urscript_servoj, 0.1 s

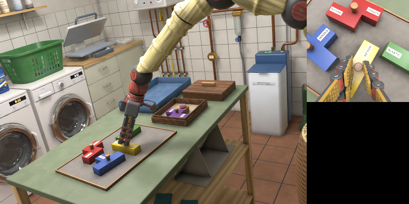R joints -16 40 20 74 22 25 -42, 786 267 65, 33 26 -91, 64 -77 0, 20. Torso joints 242. Camera -151 946 629, 69 -64 -35, -72 -68 -17
servoj([-0.2826, 0.6908, 0.3470, 1.2835, 0.3918, 0.4406, -0.7314])
rq_move(216)
set_torso([0.242])

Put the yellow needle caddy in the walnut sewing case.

servoj([-0.2831, 0.6905, 0.3474, 1.2844, 0.3904, 0.4382, -0.7309])
rq_move(255)
